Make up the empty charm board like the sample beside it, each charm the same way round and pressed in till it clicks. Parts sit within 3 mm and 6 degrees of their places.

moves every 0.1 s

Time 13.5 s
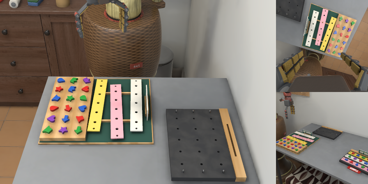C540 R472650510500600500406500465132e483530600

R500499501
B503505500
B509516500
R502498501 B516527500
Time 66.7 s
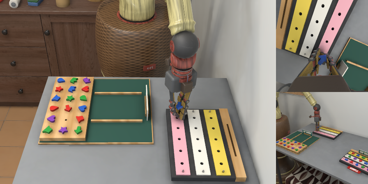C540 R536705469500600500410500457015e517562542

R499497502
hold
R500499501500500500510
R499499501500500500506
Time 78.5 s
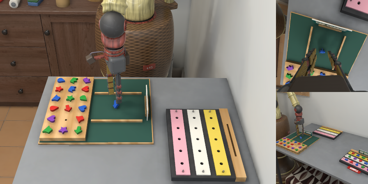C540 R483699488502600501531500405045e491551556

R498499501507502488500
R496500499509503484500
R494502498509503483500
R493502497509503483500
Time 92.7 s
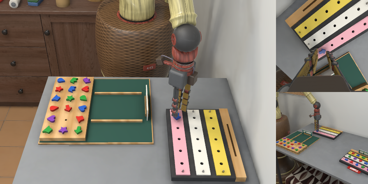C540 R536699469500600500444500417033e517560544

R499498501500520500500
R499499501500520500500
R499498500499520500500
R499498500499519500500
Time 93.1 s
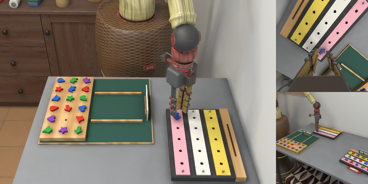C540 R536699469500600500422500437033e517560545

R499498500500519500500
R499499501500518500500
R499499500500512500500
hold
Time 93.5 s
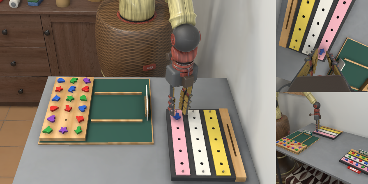C540 R536699469500600500409500458033e517560544

R499498501
hold
R499499501500501500500
R499502501500506500500
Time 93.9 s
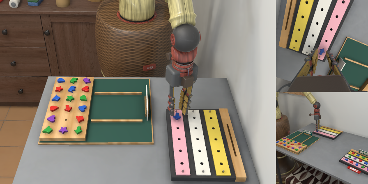C540 R536699469500600500409500460033e517560544

R498506501500511500500
R498507501500511500500
R499506501500508500500
R500504501500504500500
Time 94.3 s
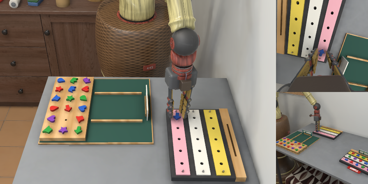C540 R536703469500600500404500472033e517561543

R499503502
R499501501
R499500501
hold
hold
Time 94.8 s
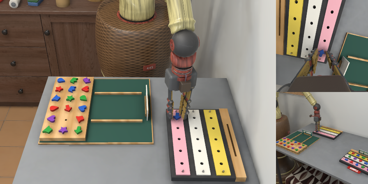C540 R536704469500600500404500473033e517562542

R500498501500500500482
hold
hold
R499499501
hold
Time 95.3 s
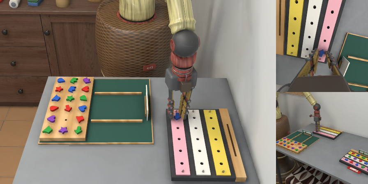C540 R536704469500600500404500473029e517562542

hold
hold
hold
hold
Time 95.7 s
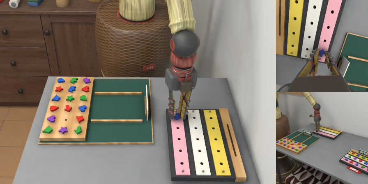C540 R536704469500600500404500473024e517562542

hold
R499499501500498500500
R499499501500494500500
R499499501500491500500
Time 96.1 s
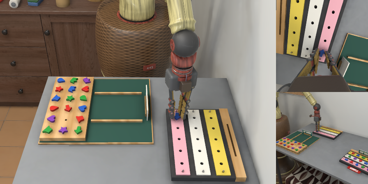C540 R536704469500600500404500471024e517562542

R499499501499489500500
R499500502499492500500
R499502502500496500500
R499505502
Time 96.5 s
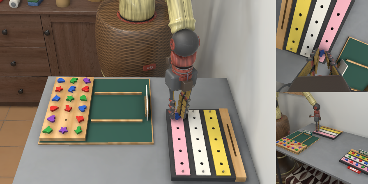C540 R536704469500600499409500459024e517562543

R499507502
R499508502
hold
hold
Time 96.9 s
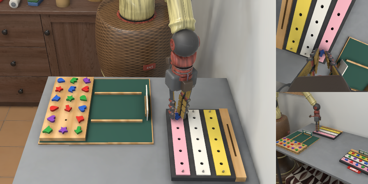C540 R536704469500600500409500458024e517562542

R499512502
R499515503
hold
hold
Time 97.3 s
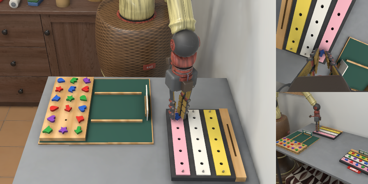C540 R536704469500600500409500458024e517563541

R499511503
R499507502
R499503502
R499499502
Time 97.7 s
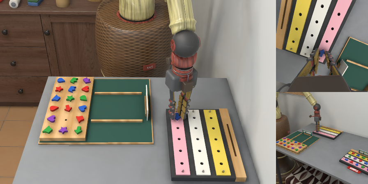C540 R536704469500600500409500458024e517563542

hold
hold
R499497502
hold
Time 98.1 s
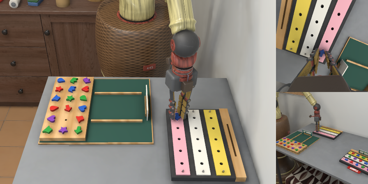C540 R536704469500600500409500459024e517562542

hold
hold
R499498502
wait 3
R499498502500500500510
R499498502500500500507
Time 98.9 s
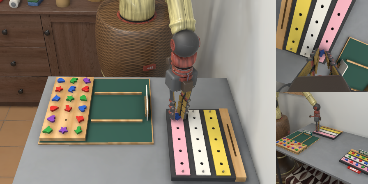C540 R536704469500600500409500458024e517562543

hold
hold
hold
R500496499
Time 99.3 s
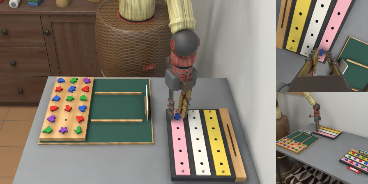C540 R536704470500600500409500458031e517562543

R499492500
R499486500
R497482501
R487477500
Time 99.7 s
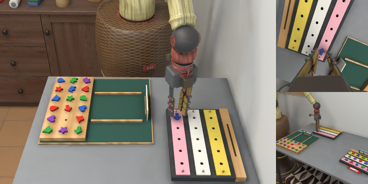C540 R536699469500600500409500459031e517560545

R471475500
R457480499500499499500
R448491500
R445498499
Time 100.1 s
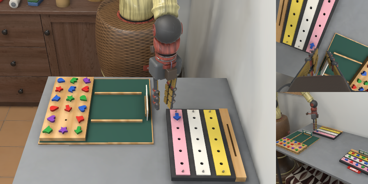C540 R523692469501600500409500458031e508555548

R446499498
R447499499500499501500
R446499500
R446499500
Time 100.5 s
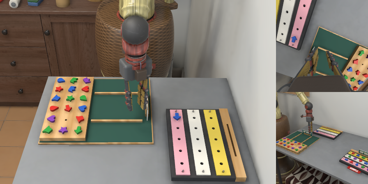C540 R497692468501600500410501457031e498555548

R446498500
R447498499500499501500
R447498499
R448499500
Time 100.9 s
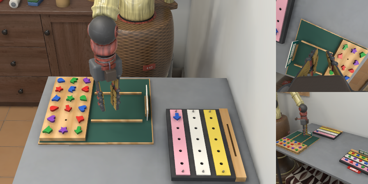C540 R477692467501600500410501456031e488557547

R448499500
R454503500
R463511500500499501500
R477517501
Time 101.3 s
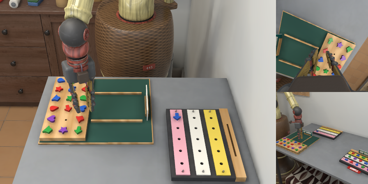C540 R455695466501600500410501455031e478560544

R490517501
R498511501
R501504501
hold
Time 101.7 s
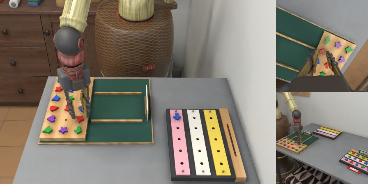C540 R452700466500600500411500455031e476563542

hold
hold
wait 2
R502498502
hold
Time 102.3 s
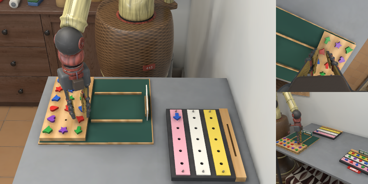C540 R452700466500600500411500455031e476563542

hold
hold
R501503501500501500500
R500508501500502500500
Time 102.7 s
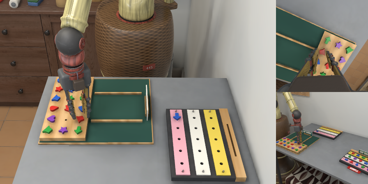C540 R453702466500600500410500456031e476563542

R500510501
R500507501
R501503501
R501500502
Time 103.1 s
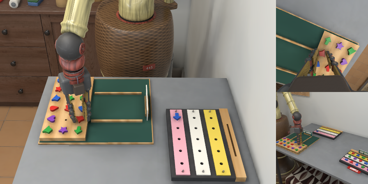C540 R452705466500600500410500457031e476566540

hold
hold
R500498501499500500482
hold
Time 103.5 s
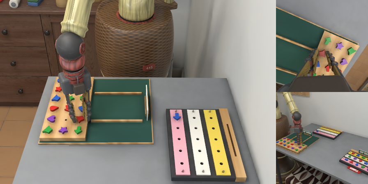C540 R452705466500600500410500457031e476565540

R501498501500500500500
hold
hold
hold
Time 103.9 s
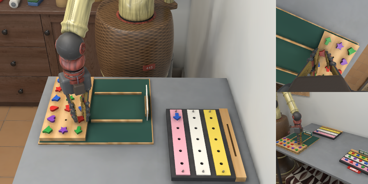C540 R452705466500600500410500457022e476566540

hold
hold
hold
hold
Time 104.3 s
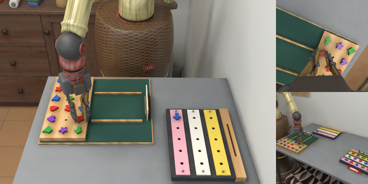C540 R452705466500600500410500457021e476566540

hold
R500496502
R500493502
R501485501500501500500
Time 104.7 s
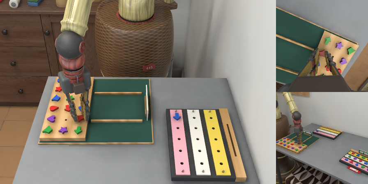C540 R452703466500600500410500457021e476565541

R504477500500502500500
R518472499500504500500
R534474498500506500500
R547482495500507500500
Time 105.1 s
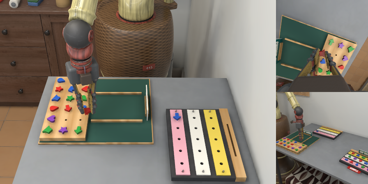C540 R462693465500600500407500463021e481560544

R553492495500507500500
R554499495500507500500
R553499495500507499500
R553498495500508499500
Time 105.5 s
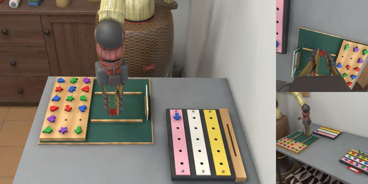C540 R484693463499600500404500473021e491558544

R554498495500508499500
R554498495500507500500
R554498495500507500500
R554498495499507499500
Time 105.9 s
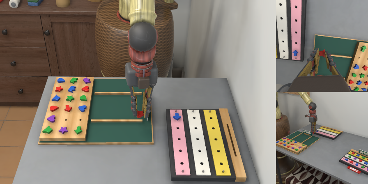C540 R504693460499600500402499482021e502559542

R554499495499508499500
R553498495500508499500
R551499495500507499500
R544505496500507499500
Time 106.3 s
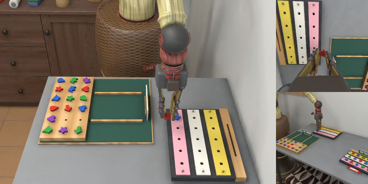C540 R526693458499600500400499493021e512561540

R534510497499507499500
R519515499499505499500
R507514500
R500509501500501500500
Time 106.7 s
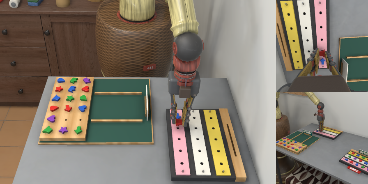C540 R536699457500600500400500501021e517565538

R499502501
hold
hold
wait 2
R498499500
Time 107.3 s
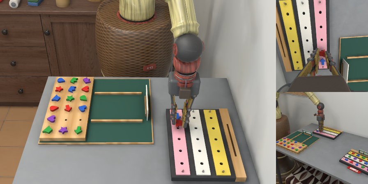C540 R536700457499600500400499501021e517566537

hold
hold
hold
R499499501
R500501501
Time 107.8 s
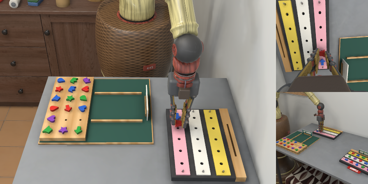C540 R536700457499600500400499501021e517566537

R500503501
R500504501
R499505501
R499504501
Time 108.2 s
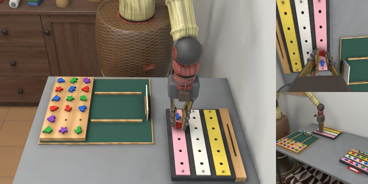C540 R536703457499600500400499501021e517567536

R499502501
hold
hold
hold
R499501502
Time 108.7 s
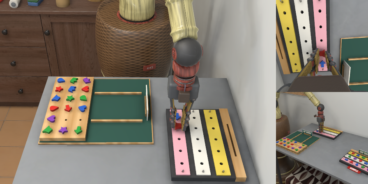C540 R536703457500600500400500501021e517567536

R499505502
R499509502
R499511503
R498514504
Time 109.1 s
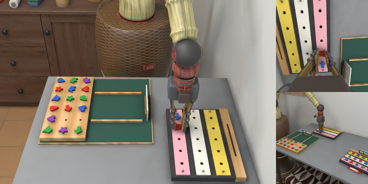C540 R536704457500600499400500501021e518568535

R498516504
R498512503
R498508503
R499503502
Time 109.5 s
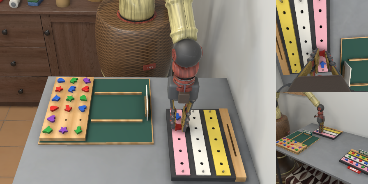C540 R536704457500600499400500501021e518569535

R499498502
hold
R499497502
hold
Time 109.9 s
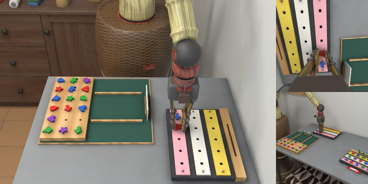C540 R536704457500600499400500501021e517568535

hold
R499497502500501500512
hold
hold
